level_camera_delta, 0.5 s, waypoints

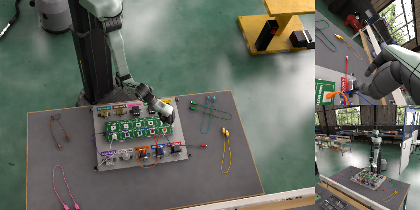R 200 1763 859, 18 91 -37, 91 -30 -28, 12, tips 20 35 149, 21 78 150, 8 53 90, -14 48 79. Base. Camera 2754, 7 87 48, 100 -8 0

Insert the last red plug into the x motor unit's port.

R614512456542543472501t500500500i500500500m500500500r500500500 B500500500
